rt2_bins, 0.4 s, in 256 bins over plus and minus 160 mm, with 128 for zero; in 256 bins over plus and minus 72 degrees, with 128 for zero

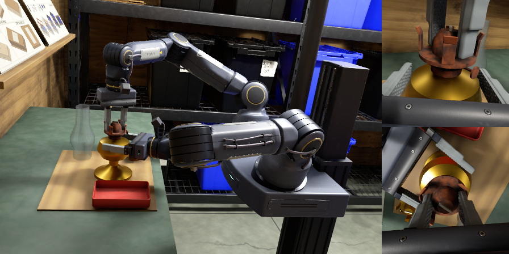R 555 -30 175, 0 0 -100, 92 38 0, 38. L 560 -32 123, 94 -35 -3, -35 -94 0, 99. Camera 526 1060 561, -18 -93 -32, -98 15 11

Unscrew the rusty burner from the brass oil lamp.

0 128 128 128 128 128 212 254 128 128 128 128 128 128 48
